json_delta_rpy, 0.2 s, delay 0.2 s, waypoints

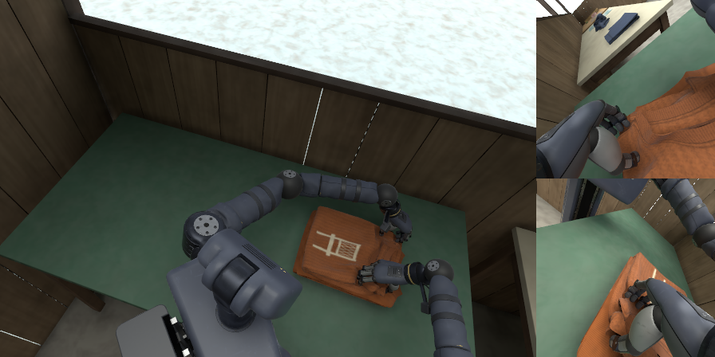R 512 -74 66, -3 3 -100, -67 74 5, 70, tips 15 7 124, 20 92 123, 5 91 124, -12 84 122, -27 86 110. L 689 35 65, -3 4 -100, -67 74 5, 43, tips 15 -15 124, 21 -73 125, 4 -73 125, -12 -73 122, -27 -75 109. Base. Camera -22 -156 1078, 35 49 -80, 86 -50 7

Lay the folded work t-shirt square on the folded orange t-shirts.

{"right": {"position": {"x": 2.1, "y": -2.6, "z": -1.1}, "rotation": {"roll": 0.3, "pitch": 0.6, "yaw": 0.1}, "grip": 0.70, "thumb": {"thumb_x": 0.0, "thumb_y": 1.3, "thumb_z": 0.2}, "index": {"index_x": 0.5, "index_y": -4.3, "index_z": 1.6}, "middle": {"middle_x": -0.1, "middle_y": 0.7, "middle_z": -0.5}, "ring": {"ring_x": 0.2, "ring_y": 1.5, "ring_z": -0.5}, "little": {"little_x": -0.9, "little_y": 3.0, "little_z": -0.8}}, "left": {"position": {"x": 1.8, "y": -3.0, "z": -1.7}, "rotation": {"roll": 0.7, "pitch": 0.7, "yaw": 0.0}, "grip": 0.43, "thumb": {"thumb_x": 0.0, "thumb_y": -3.7, "thumb_z": 0.0}, "index": {"index_x": 0.0, "index_y": 0.3, "index_z": 1.0}, "middle": {"middle_x": -0.3, "middle_y": -1.0, "middle_z": -0.6}, "ring": {"ring_x": 0.0, "ring_y": 1.9, "ring_z": 0.0}, "little": {"little_x": -0.2, "little_y": 1.8, "little_z": 0.0}}, "base": {"forward": -0.1, "left": 0.0, "turn_left": 0.1}}
